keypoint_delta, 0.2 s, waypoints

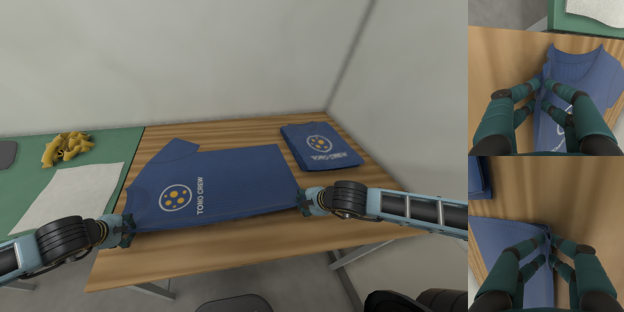R 248 535 298, -7 89 45, 13 46 -88, 0, tips 19 -6 131, 19 10 131, -19 9 132, -19 -7 131. L -339 536 211, -6 89 46, -13 -46 88, 2, tips 18 4 130, 19 -15 130, -19 -20 129, -19 -3 128. Base. Camera 576, 0 71 70, 100 0 0

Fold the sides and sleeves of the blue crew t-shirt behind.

R502507481500502498500502498t500524485i500467477m500466475r500534476 L505509479499500498497496506t500479487i500533481m500527487r500477482 B500500500
